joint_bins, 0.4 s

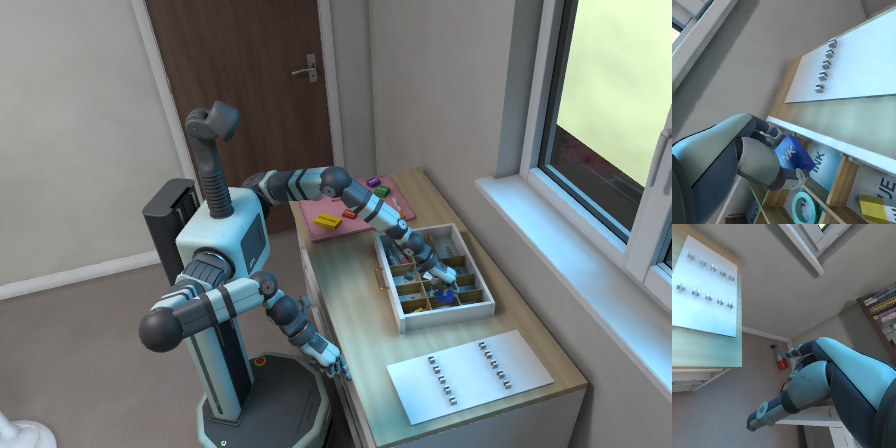R joints 160 64 38 129 72 7 -20, 441 -332 992, 1 0 -100, 97 -25 1, 61, tips 13 -11 103, 12 90 104, 5 37 62, -8 34 55. L joints 116 -12 -3 72 -2 -5 11, 670 120 835, 3 0 -100, -100 4 -3, 29, tips 13 -11 105, 13 -68 105, 6 -37 53, -8 -36 47. Torso joints 671. Base. Camera 742 -1071 2025, -25 76 -60, 96 25 -9

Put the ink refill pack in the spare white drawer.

128 128 128 128 128 128 128 193 128 128 128 128 128 128 128 128 128 128 128 128 124 124 129 123 138 123 136 43 128 128 128 128 128 128 128 128 128 128 128 128 128 128 128 128
